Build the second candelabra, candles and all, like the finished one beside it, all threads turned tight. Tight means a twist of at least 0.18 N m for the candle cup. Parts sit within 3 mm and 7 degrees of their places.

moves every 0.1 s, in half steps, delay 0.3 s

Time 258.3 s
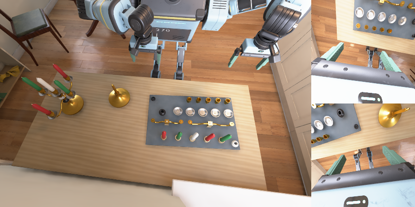C566 R486642365500600499401500514110e424601409 L595635349499600500401499513110e637591413

hold
R500494500e498508494 L500494500
R500482500e499516485 L500482500e496478506
R501466502e500510483 L499466503e493458509
R501454502498500501500e503498486 L499452503498500501500e492448512
R500444500e508490488 L501442502e489446511
R500450500e508486493 L501450502e491452505
R500454500e507478495 L500456500e493454505
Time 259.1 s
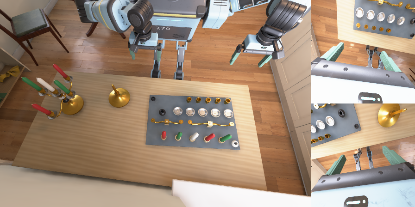C566 R486634365500600499401500514110e424602406 L595628349499600499401499513110e636584415

R500460500e506474498 L500460500e493454505
R500458500e506474500 L500458500e493454505
R500460500e506474500 L500460500e493454505
R500462500e507474502 L500462500e495454504
R502468499e507476502 L499466498e495454504
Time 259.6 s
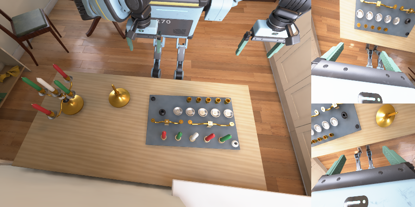C566 R485623365500600499401500514110e426598405 L595616349499600499401499513110e634573416

R501478497e506480504 L499478498e494456500
R499494498502500499500e504498500 L499496496502500499500e495476498
R499504498e501510497
L501506497
hold
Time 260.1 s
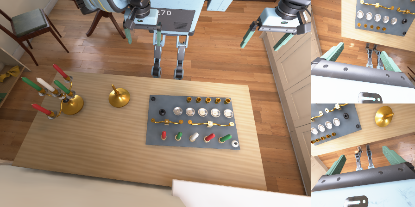C566 R486614365500600498401500514110e428591405 L595607349499600499401499513110e632560417

hold
hold
B501499496
B503498486
B507496472
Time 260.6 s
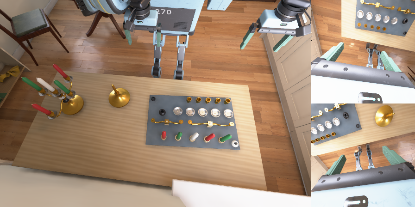C566 R486615365500600499401500514110e429592405 L595608349499600500401499513110e632560417

B510494459
B512492448
B514490439
B516489432
B517489427
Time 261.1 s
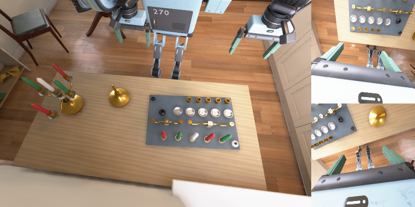C566 R469615367500600499403500525110e417592413 L575608338499600500403499525110e620560401

B517488425
B517488425
B517489428
B516489432
B514490439
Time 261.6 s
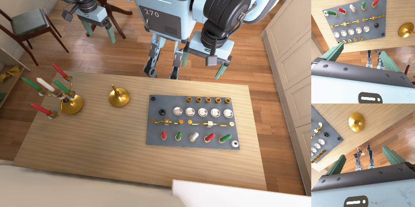C566 R435615377500600499412500548110e398592432 L531609323499600500412499547110e594560376

B511492449
B509494460
B507496472
B504498485
L502500499
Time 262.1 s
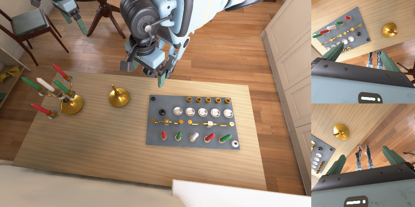C566 R405615395500600499427500568110e381592461 L485608320500600500426500567110e555560354

hold
hold
hold
hold
L502512499499500503500
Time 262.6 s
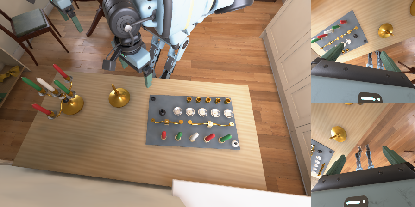C566 R403615398500600499428500570110e380592464 L481608320499600500428499569110e551560353

L509528501495502504500
L520550501492502507500
L526572501487504511500
L530588501486504514500
L531594503485504517460
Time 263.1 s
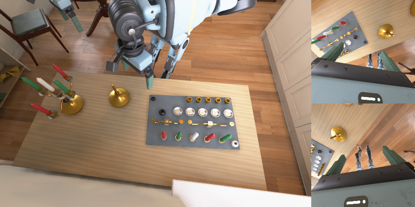C566 R402615398500600499428500570110e380592464 L482612320497600498428500570110e554561352

L531594503485504517460
L531594503485506517460
L531596503485506517469
L532596505485504517500
L531594503482504515500
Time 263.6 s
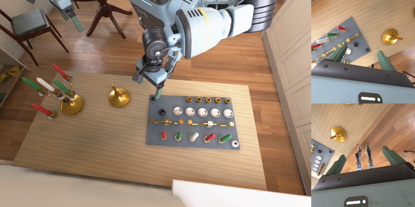C566 R402615398500600499428500570110e380592464 L490637321483597485431499572083e572573350

L530594501482504515500
L526594501484504515500
L520594501485504517500e553662533
L517596500485504517500e545664551
L517600500484504515500
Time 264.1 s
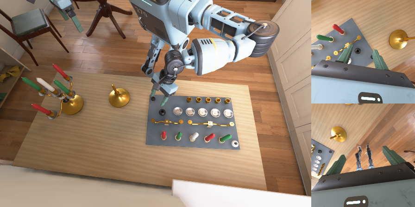C566 R402615398500600499428500570110e380592464 L500666322466590472435500576059e593606352

L510594498486504514500
L506586498488504513500
L502564499491502510500
L500540500494502507500
L499518498
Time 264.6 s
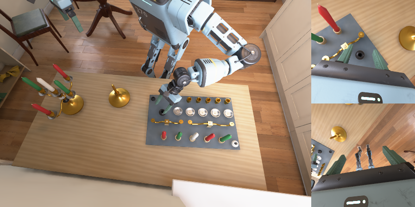C566 R402615398500600499428500570110e380592464 L502691322452580463439500579059e602638365

hold
L500500500
hold
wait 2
L503508501
L506518504
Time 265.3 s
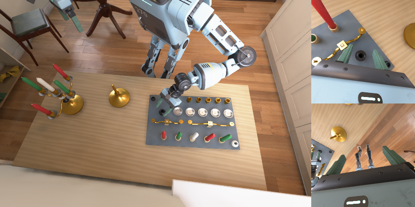C566 R402615398500600499428500570110e380592464 L502697322449577461440500580059e602643368

L507534506
L504546505
L501542504
L501532502
L500518500
L502508499
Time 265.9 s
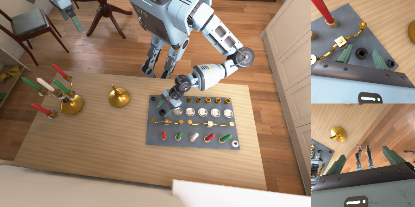C566 R402615398500600499428500570110e380592464 L504705323449577461440500580059e602648371

hold
L500502500
hold
hold
hold
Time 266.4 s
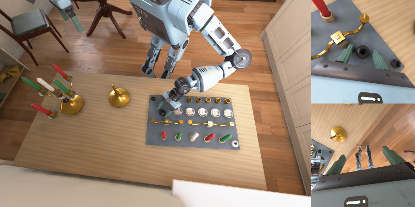C566 R402615398500600499428500570110e380592464 L504708323449577461440500580059e602649372

L500498500500500500476
hold
L500500500
hold
hold
hold
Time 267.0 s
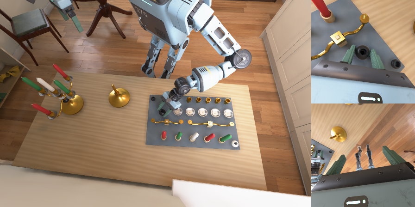C566 R402615398500600499428500570110e380592464 L504708323449577461439500580041e602649372

L500494500
L500484500
L491466504498506501500
L476448509500514500500
L453440518500522500500
L429446527500526500500e469494458
L414452533501526502500e452528465
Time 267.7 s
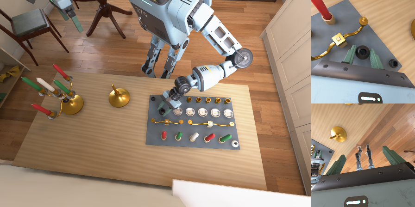C566 R402615398500600499428500570110e380592464 L503704323449577462441500581041e602647371

L410452535501526502500e442544467
L411452536500526500500
L411452536500526500500
L412450534501526502500
L412452534501526502500
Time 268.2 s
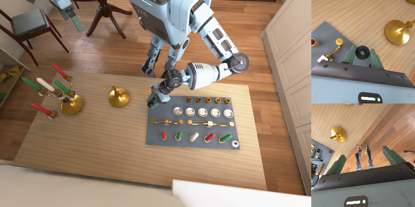C566 R402615397499600499428500570110e380592464 L485690331441577474460500592041e593648361

L412452534500526500500
L414452533500526500500
L415452535500526500500
L415452535500526500500
L419454534501524502500
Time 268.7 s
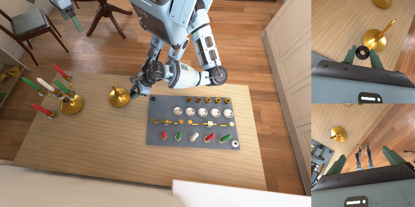C566 R402615398499600499428500570110e380592464 L459676341437577491486500599041e564659351

L424458531501522502500
L439466526500518500500
L460478518500514500500
L480488510
hold
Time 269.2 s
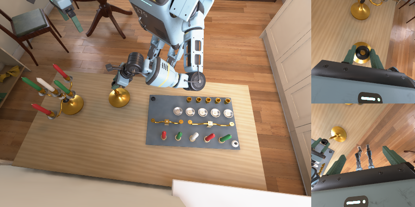C566 R402615398500600499428500570110e380592464 L437664350436577506509500600041e538658346

L500498500
hold
hold
hold
L502512499
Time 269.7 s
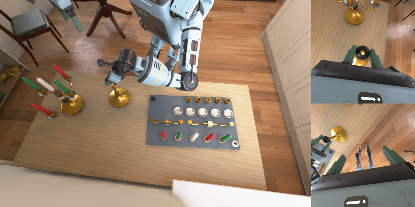C566 R402615398500600499428500570110e380592464 L433662352436577509513500599041e535658346

L506522500
L506528500
L502528499
L500528500
L500526500
L500526500
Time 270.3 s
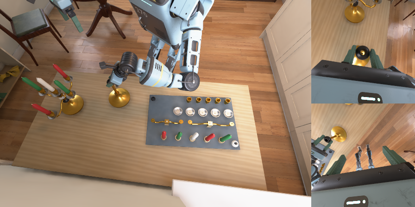C566 R402615398500600499428500570110e380592464 L434668352436577508513500599041e538660347

L500530500
L499546498
L499558498
L499566498
L498564501
